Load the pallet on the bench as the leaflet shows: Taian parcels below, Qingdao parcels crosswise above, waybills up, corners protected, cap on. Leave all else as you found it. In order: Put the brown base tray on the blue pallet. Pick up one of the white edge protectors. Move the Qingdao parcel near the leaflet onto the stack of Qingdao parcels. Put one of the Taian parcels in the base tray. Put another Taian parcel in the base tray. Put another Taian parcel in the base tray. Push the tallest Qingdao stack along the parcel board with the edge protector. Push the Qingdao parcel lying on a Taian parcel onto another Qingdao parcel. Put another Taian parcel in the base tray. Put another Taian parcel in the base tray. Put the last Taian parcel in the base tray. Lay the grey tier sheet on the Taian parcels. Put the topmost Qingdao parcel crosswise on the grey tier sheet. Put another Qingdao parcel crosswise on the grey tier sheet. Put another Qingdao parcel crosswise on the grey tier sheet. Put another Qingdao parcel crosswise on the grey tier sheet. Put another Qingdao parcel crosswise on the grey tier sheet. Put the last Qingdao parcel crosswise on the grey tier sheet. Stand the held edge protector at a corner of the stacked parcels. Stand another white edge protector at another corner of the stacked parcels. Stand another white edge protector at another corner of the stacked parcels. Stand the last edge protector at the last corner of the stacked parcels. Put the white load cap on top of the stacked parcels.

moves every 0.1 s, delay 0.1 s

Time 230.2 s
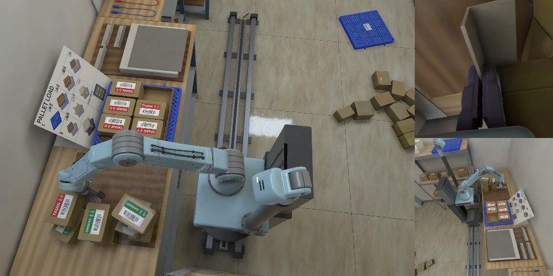C567 R373821321497600500481500402002e438720333

R500499496e499501501
R500495500495500501500e502496511
R500491502491500502500
R500487502492500501500
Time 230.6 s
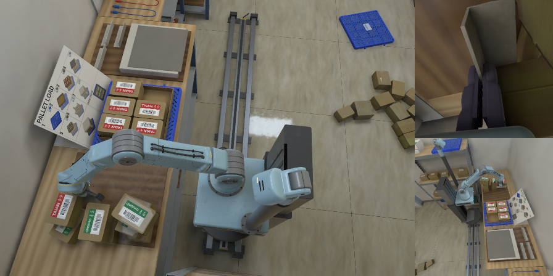C567 R373820319497600495481495402002e438721335

R500487500495500501500
R500491499
hold
R500499500
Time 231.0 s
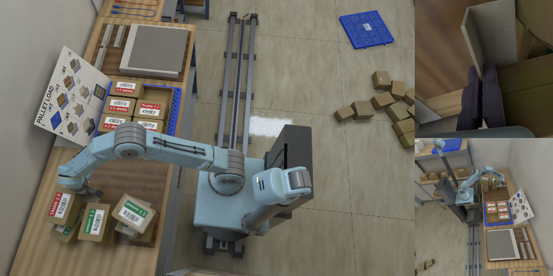C567 R373816319496599489481489403002e440718339

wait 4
R500499501
hold
hold
R500500500
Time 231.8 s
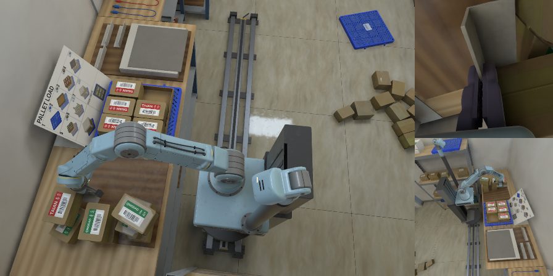C567 R373816320496599489481489403002e440718340

hold
R503493504500501501500
R509480511500504501500
R520478523499509500500
R531488537499514500500
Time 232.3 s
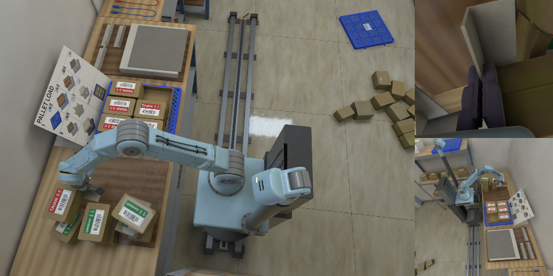C567 R376811323495599490476489403002e443714340

R538498546500518500500
R541499548500519500500
R541499547500518500500
R541500548500518500500
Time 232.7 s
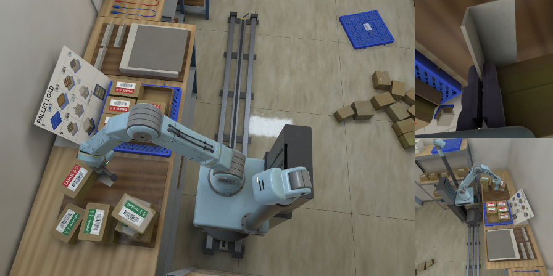C567 R395810345492599492449489415002e456701350

R540500547500518500500
R541499548500519500500
R541499548500519500500
R541499549500519500500
